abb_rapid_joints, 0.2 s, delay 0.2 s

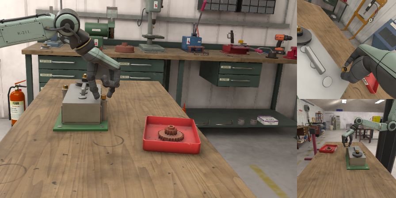R joints 70 5 98 12 -68 -21, 314 -472 105, 0 -1 -100, 64 -77 0, 12, tips 19 34 149, 21 79 150, 8 52 89, -14 48 79. Torso joints 834. Base. Camera -639 -775 364, 95 15 -26, 17 -98 6
MoveAbsJ [70.0,5.0,97.7,12.5,-67.7,-21.2], vmax, fine, tool0;
g_MoveTo 12.4;
Set_thumb [19.4,33.9,148.7];
Set_index [20.7,78.7,150.2];
Set_middle [8.2,52.0,89.4];
Set_ring [-13.6,48.2,79.5];
Set_torso [834.1];
Set_base [0.0,0.0,0.0];

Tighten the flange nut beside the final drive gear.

MoveAbsJ [75.9,11.9,88.7,30.6,-79.7,-56.7], vmax, fine, tool0;
g_MoveTo 12.3;
Set_thumb [20.0,33.7,148.7];
Set_index [20.5,78.4,150.2];
Set_middle [8.1,52.4,89.1];
Set_ring [-13.6,48.2,79.6];
Set_base [0.1,0.0,0.0];
